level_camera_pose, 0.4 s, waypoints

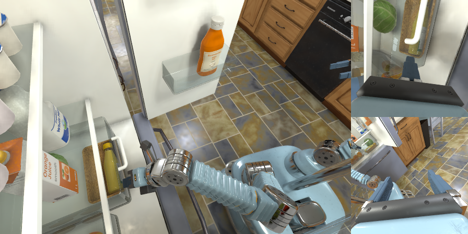R 830 589 670, -91 41 10, 21 26 94, 94. L -145 598 128, -73 69 -3, 66 71 26, 0. Camera 721, 2 84 54, 100 -2 0
R708647417409541510521526594094 L464649282427569497566571526000

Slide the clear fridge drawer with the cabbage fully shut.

R707647417409541510521526594094 L452649277426567498565572526000
